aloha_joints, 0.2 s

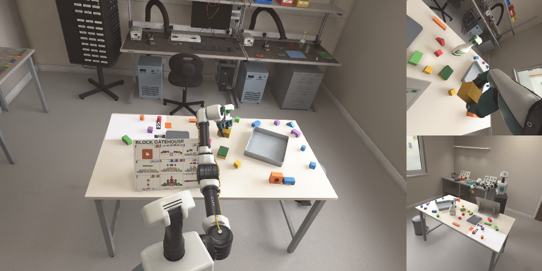R joints 93 20 42 -28 -96 7, 619 -534 324, -23 -24 -94, 73 -68 0, 31, tips 14 22 124, 24 67 125, 6 67 125, -10 43 56, -22 42 51. Torso joints 230. Base. Camera -341 170 1256, 66 -39 -63, -44 -89 10
[1.620, 0.343, 0.728, -0.485, -1.669, 0.119, 0.32, 0.014, 0.022, 0.124, 0.024, 0.067, 0.125, 0.006, 0.067, 0.125, -0.010, 0.043, 0.056, -0.022, 0.042, 0.051, 0.230, 0.000, 0.000, 0.000]

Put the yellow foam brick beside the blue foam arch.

[1.619, 0.343, 0.729, -0.485, -1.669, 0.119, 0.17, 0.016, 0.034, 0.122, 0.023, 0.063, 0.124, 0.006, 0.060, 0.123, -0.011, 0.043, 0.056, -0.022, 0.042, 0.051, 0.230, -0.018, -0.044, -0.019]
